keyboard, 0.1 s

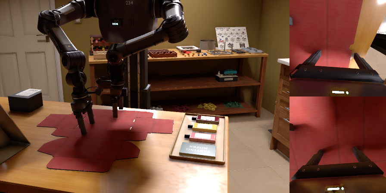R -243 519 1188, 17 98 -3, -14 0 -99, 100. L -129 518 1365, 0 100 -3, 14 3 99, 110. Base. Camera 1445, 0 31 95, 100 0 0

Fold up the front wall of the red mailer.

L> f1 s3
